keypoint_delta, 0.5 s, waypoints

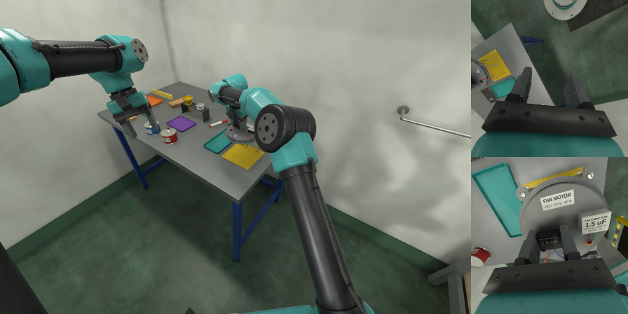R 17 475 757, 9 99 11, 77 0 -64, 37. L -276 319 476, 26 95 -19, -93 19 -32, 58. Camera 1508, 0 67 74, 100 0 0

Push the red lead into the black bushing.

R501507502488499509511499490 L481557566617453476531457472
